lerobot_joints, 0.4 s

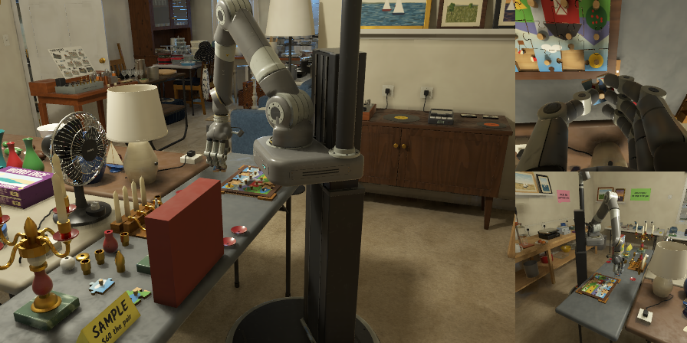R joints 60 36 -16 115 17 37 -158, 219 -459 120, 8 2 -100, 61 79 6, 8, tips 0 -16 175, 30 13 177, 0 16 178, -30 13 177. Torso joints 779. Base. Camera 480 1321 722, -22 -92 -34, -97 24 -2
{"j1.pos": 59.9, "j2.pos": 36.3, "j3.pos": -15.9, "j4.pos": 115.2, "j5.pos": 17.4, "j6.pos": 37.1, "j7.pos": -157.6, "grip.pos": 5, "thumb_x.pos": 0.0, "thumb_y.pos": -15.7, "thumb_z.pos": 175.1, "index_x.pos": 30.3, "index_y.pos": 12.8, "index_z.pos": 177.2, "middle_x.pos": 0.0, "middle_y.pos": 15.9, "middle_z.pos": 178.3, "ring_x.pos": -30.3, "ring_y.pos": 13.1, "ring_z.pos": 177.0, "t1.pos": 778.8, "forward.pos": 0.0, "left.pos": 0.0, "turn_left.pos": 0.0}

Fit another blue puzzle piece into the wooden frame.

{"j1.pos": 71.4, "j2.pos": 44.6, "j3.pos": -16.6, "j4.pos": 104.4, "j5.pos": 17.9, "j6.pos": 40.4, "j7.pos": -155.8, "grip.pos": 0, "thumb_x.pos": 0.0, "thumb_y.pos": -13.6, "thumb_z.pos": 174.3, "index_x.pos": 30.3, "index_y.pos": 12.7, "index_z.pos": 177.2, "middle_x.pos": 0.0, "middle_y.pos": 12.9, "middle_z.pos": 177.3, "ring_x.pos": -30.3, "ring_y.pos": 13.7, "ring_z.pos": 177.8, "t1.pos": 778.6, "forward.pos": 0.3, "left.pos": 0.0, "turn_left.pos": 0.0}
